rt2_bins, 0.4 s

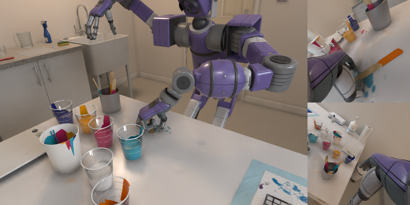R 449 -276 1134, 0 0 -100, 100 0 0, 96, tips 15 -12 123, 21 106 124, 4 106 125, -13 107 122. L 582 69 846, 0 0 -100, -67 74 0, 5, tips 18 -32 106, 19 -61 107, 6 -44 67, -10 -41 59. Camera 1045 468 1277, -69 -57 -46, -62 79 -5

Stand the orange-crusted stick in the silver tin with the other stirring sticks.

0 128 128 128 128 128 128 0 128 128 128 128 128 128 128 128 128 128 128 128 126 124 157 127 123 126 255 128 128 128 128 128 128 128 127 126 128 127 127
